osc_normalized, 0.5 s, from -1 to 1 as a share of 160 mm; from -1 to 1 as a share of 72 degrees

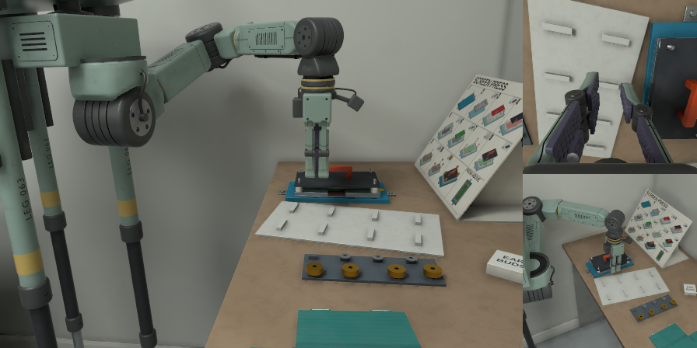R 564 169 104, -1 1 -100, -21 98 1, 25. Base. Camera 762 -627 339, -36 89 -29, 93 36 -4

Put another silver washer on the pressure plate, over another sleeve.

[0.332, -0.675, -0.148, 0.000, 0.000, 0.000, 0.59, 0.000, 0.000, 0.000]
